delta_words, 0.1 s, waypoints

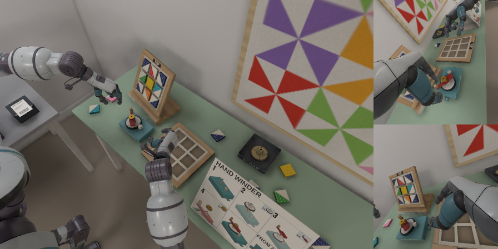R -150 918 594, -52 57 64, 78 0 63, 28, tips 21 24 153, 22 91 155, 9 54 92. L -387 893 779, 1 100 1, -100 1 2, 27, tips 21 -25 153, 22 -90 154, 9 -55 93. Base. Camera 1099, -2 81 58, 100 2 0

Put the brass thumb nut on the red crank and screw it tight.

R right 1 down 1t500500500i500500500m500500500 L left 10 up 7 cw 1 tipleft 1t500501500i500499500m500500500 B500500500
